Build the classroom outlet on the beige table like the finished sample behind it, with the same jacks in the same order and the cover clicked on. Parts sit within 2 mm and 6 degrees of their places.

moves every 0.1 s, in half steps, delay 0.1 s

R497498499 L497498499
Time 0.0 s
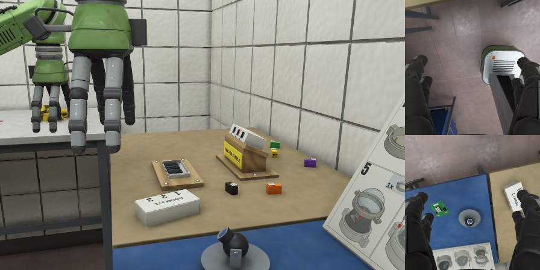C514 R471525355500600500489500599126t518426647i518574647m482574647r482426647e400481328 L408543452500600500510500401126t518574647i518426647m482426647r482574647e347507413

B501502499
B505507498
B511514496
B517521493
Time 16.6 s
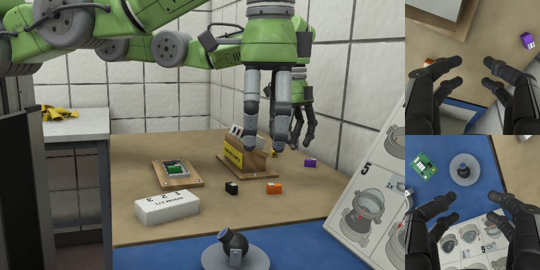C514 R522529360500600500511500599045t518469647i518530647m482530647r482470647e452488384 L559555453507599492569501572030t518523647i518477646m482477647r482523646e481499480

L548522593501432496500
L536530577501448496500
L523536558501464496500
L509536533501480496500
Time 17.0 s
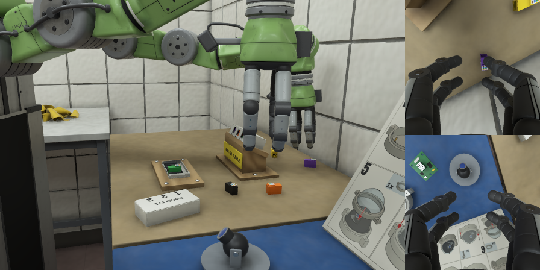C514 R522529360500600500511500599045t518469647i518530647m482530647r482470647e452488384 L569560470512599496532500595030t518523647i518477646m482477647r482523646e484499486

L502528512
L497514503
L496504501500500500500
hold
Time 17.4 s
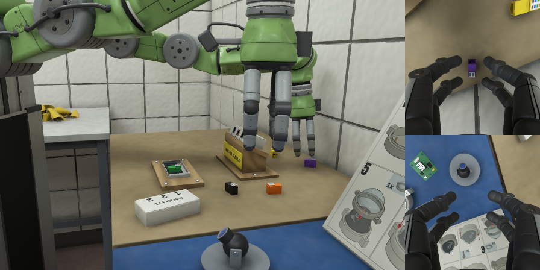C514 R522529360500600500511500599045t518469647i518530647m482530647r482470647e452488384 L570565473514599497526500597030t518523647i518477646m482477647r482523646e484500487

hold
Re504502499 L498512501t500497500i500502500m500503500r500498501e504488499
L497526499t500497499i500503499m500504499r500497500
L496530499t500492498i500510498m500511497r500490498
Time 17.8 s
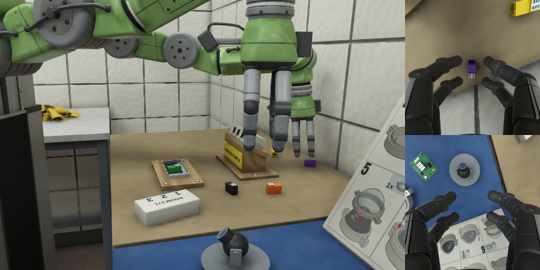C514 R522528360500600500511500599045t518469647i518530647m482530647r482470647e452489384 L570567473513599497526500597028t518522647i518478646m482478647r482522647e485499487

L496526501t500496500i500504500m500504500r500496500
L496518501t500497501i500503501m500503501r500496501
L498510501t500497501i500502501m500502501r500497501
Lt500498499i500502499r500497499
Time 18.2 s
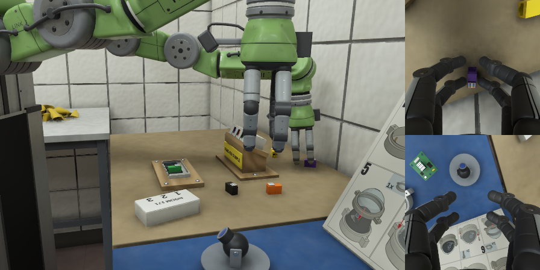C514 R522529360500600500511500599045t518469647i518530647m482530647r482470647e452489384 L570572473513599497526500597017t518516647i518483646m482484646r482517647e485500487

Lt500493497i500510496m500510496r500490496
Lt500499500i500501500m500501500r500498500
L496494501t500495499i500506498m500508497r500491497
L496482501t500492497i500511496m500515494r500484494
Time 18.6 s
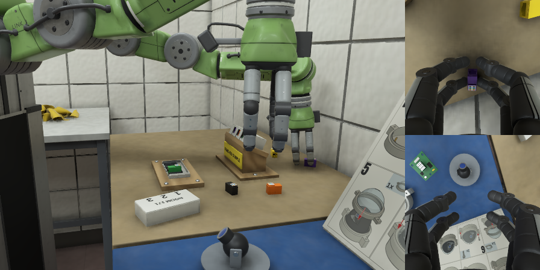C514 R522529360500600500511500599045t518469647i518530647m482530647r482470647e452489384 L570573473513599497526500597008t518512645i518488645m482486646r482514646e485500487

L495464498t500502501i500498502m500500501r500501500
L490442484500498500500
L482424466500496500500r500502501
L465428436500492500500
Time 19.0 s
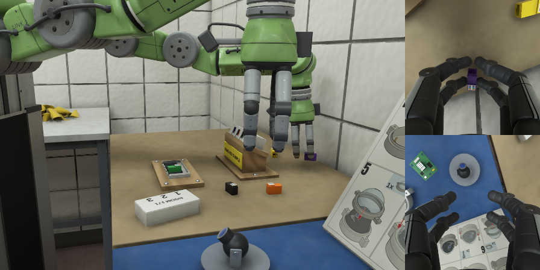C514 R522529360500600500511500599045t518469647i518530647m482530647r482470647e452489384 L569564471514599497525500597008t518512646i518488646m482485647r482515646e483498485

L448442412500490500500
L437460399500488500500t500501500i500499500r500499500
L429470396501486502500
L418478402499484503500
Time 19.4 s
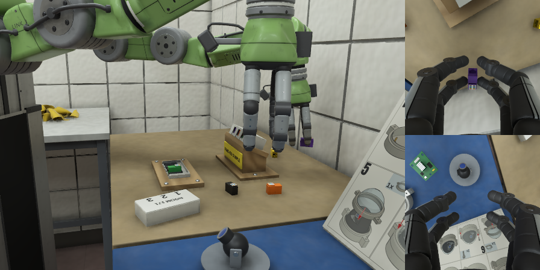C514 R522529360500600500511500599045t518469647i518530647m482530647r482470647e452489384 L558553452515599498517499599011t518514646i518486647m482485647r482515647e474497477

L411482411498484501500
L401488423498482501500
L392488434501480502500
L382492455501480502500
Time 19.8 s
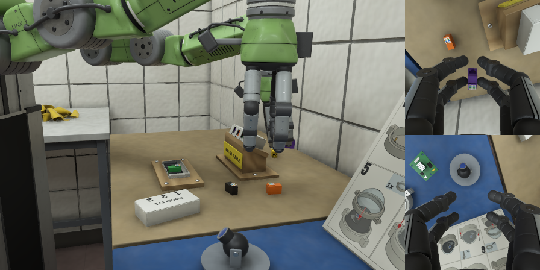C514 R522529360500600500511500599045t518469647i518530647m482530647r482470647e452489384 L539549434515599499505500600012t518514646i518486647m482485647r482515647e461499472

L375494476499480503500r500499499
L373498500499480503500r500498499e417526529
L376500521499482503500
L379506541501482502500m500501499
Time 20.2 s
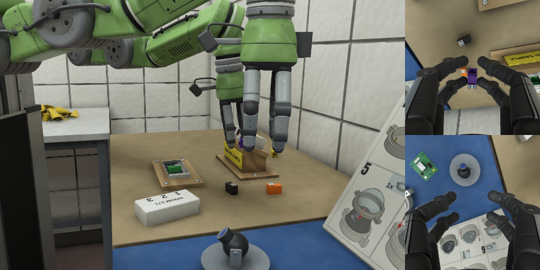C514 R522529360500600500511500599045t518469647i518530647m482530647r482470647e452489384 L513548430515599501490500600012t518514646i518486647m482485647r482515647e442503479

L383506554501482502500
L388514567501484504500
L394520573501486504500
L406530576501486502500
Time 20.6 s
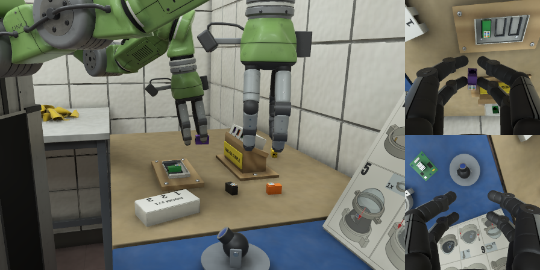C514 R522528360500600500511500599045t518469647i518530647m482530647r482470647e452489384 L490550442515599503479501598012t518514646i518486647m482485647r482515647e423508494

L418542569501488502500r500498500
L442554552
L466560531501496502500
L486552514501498502500
